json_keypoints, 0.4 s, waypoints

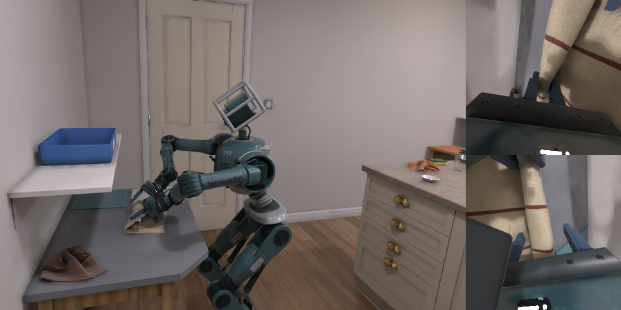R 507 -80 806, 71 7 -70, 71 -4 71, 77. L 534 36 793, 86 -13 -49, -49 2 -87, 19. Base. Camera 565 1397 1426, -32 -92 -24, -95 32 4
{"right": {"points": [421.8, -88.1, 890.5, 472.5, -78.1, 771.8, 540.9, -81.5, 840.4]}, "left": {"points": [431.0, 52.2, 852.2, 524.6, 36.9, 776.2, 543.7, 36.0, 809.8]}, "base": [0.0, 0.0, 0.000]}

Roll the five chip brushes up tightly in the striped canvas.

{"right": {"points": [452.1, -88.6, 904.8, 465.5, -77.1, 775.2, 556.0, -81.6, 825.8]}, "left": {"points": [431.2, 52.1, 852.1, 525.5, 36.7, 777.3, 543.3, 35.9, 808.6]}, "base": [-0.1, 0.1, 0.000]}
